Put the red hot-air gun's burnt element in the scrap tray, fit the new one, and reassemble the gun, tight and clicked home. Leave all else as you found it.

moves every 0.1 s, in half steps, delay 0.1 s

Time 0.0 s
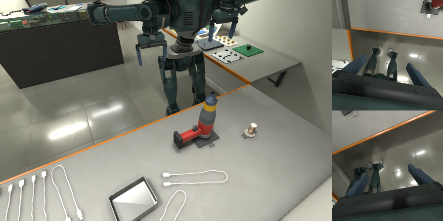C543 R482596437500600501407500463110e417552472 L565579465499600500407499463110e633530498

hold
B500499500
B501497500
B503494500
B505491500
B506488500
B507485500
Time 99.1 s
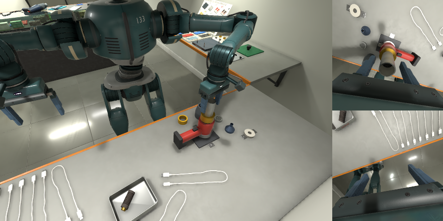C543 R399596344500600501407500463110e334552380 L542612374500600500420500440074e580554440

L500502500500492500500
L500506500500454500500
L500508500500410500500
L500510500498390500500
L500510500498386500500
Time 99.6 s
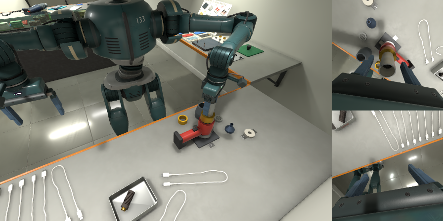C543 R399596344500600501407500463110e334552380 L542613374500600500455500411074e580555439

L500510500500388500500e500500500
L500510500500388498500e498496496
L500510500500386498500e500502498
L498510500498386500500e500506500
L500510500498388500500e500504500
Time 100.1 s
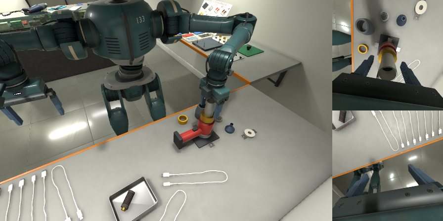C543 R399595344500600501407500463110e334551380 L542616374500600500565500424074e580556439

L500512502500388500500e498502498
L500510500500386500500
L500510500500386500500
L500508500500388498500
L500510500500386498500
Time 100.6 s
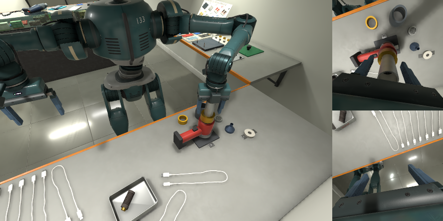C543 R399595344500600501407500463110e334552380 L542619374500600500598500521074e580557439

L500510498498386498500e500500500
L500510498498386500500
L500510500500386500500
L500512500500386500500
L500512500500386500500
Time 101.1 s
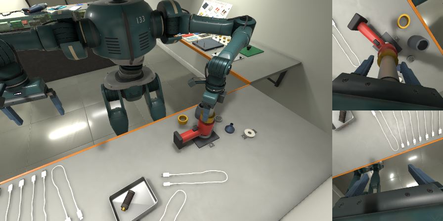C543 R399596344500600501407500463110e334552380 L542622374500600500529500596074e580559439

L500510500500394500472e500498498
L502504500500434498500e500496500
hold
hold
hold
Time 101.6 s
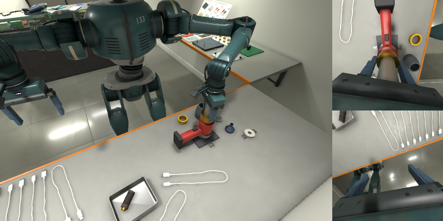C543 R399596344500600501407500463110e334552380 L542623374500600500478500598057e580559439

hold
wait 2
L500500498500548502500
L500500498500594502500
L500500498500612502500
L500500498500614500500e500494498
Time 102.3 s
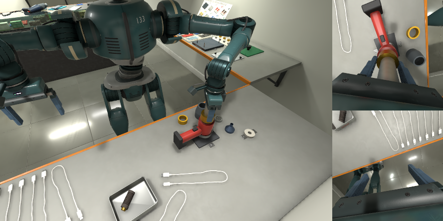C543 R399596344500600501407500463110e334552380 L542623374500600500513500599057e580559439

L500500500500614500500
L500500500500612500500
L500500500500616500500
L500500500500616500500
L500500500500612500500e500494498
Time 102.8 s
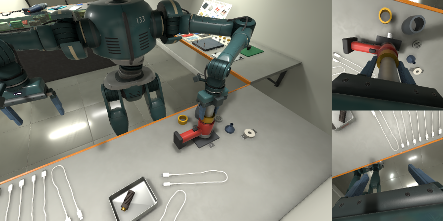C543 R399596344500600501407500463110e334552380 L542623374500600500597500526057e580559439

L500500500500614502500
L500500500502616502500
L500500500502614502500
L502500500500612502500e502496500
L502500500500614502500
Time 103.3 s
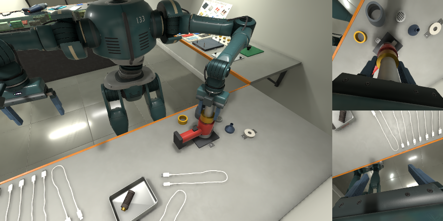C543 R399596344500600501407500463110e334551380 L542623374500600500576500435057e580559439

L502500500502614502500
L502500500502614500500
L502500498502614500500
L502500498502614500500e502496498
L502500498502614500500
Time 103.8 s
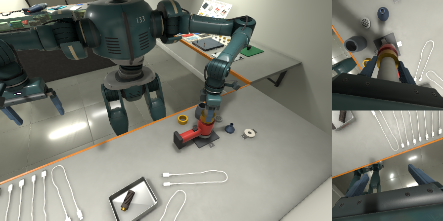C543 R399596344500600501407500463110e334551380 L542624374500600499480499402057e580559439

L502500498502612500500
L502500498500614500500e502496498
L502500498500614500500
L502502498500614500500
L500502498500606500511
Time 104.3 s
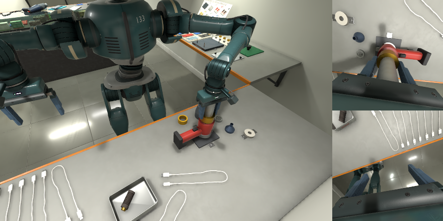C543 R399596344500600501407500463110e334551380 L542624374500600500404500471057e580558439

L500500498500566500500
hold
hold
L500500500500492500500
Re500502500 L500502500500452500500e500494500
